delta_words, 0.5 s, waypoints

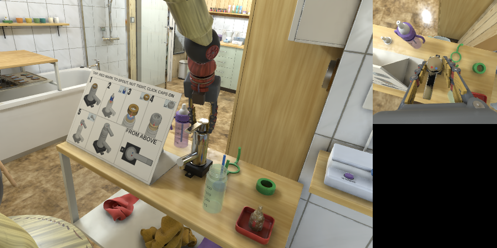R 76 321 688, 12 90 41, 96 0 -29, 45. Camera 503, 3 43 90, 100 -8 0

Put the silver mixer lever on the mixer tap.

R up 1 near 1 tipaway 0 open 17
